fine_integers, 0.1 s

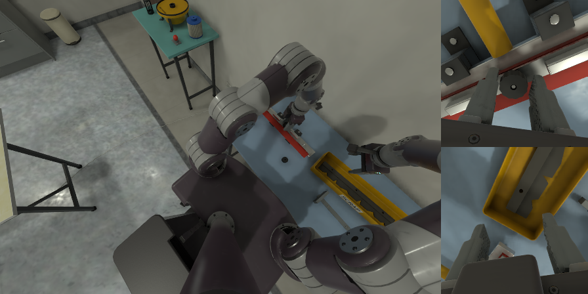R 484 -206 163, 21 -1 -98, -79 -58 -17, 65. L 493 94 82, 0 0 -100, -71 -70 0, 37. Base. Camera -18 41 734, 26 28 -93, 73 -69 0
48389,-20623,16279,-27026,13858,-2907,6451,49284,9381,8157,28977,-12104,21,3732,0,0,0

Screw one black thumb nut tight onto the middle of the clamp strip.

48376,-20624,16284,-27028,13859,-2908,6451,49316,9425,8169,28979,-12091,4,1832,-5,-1,0
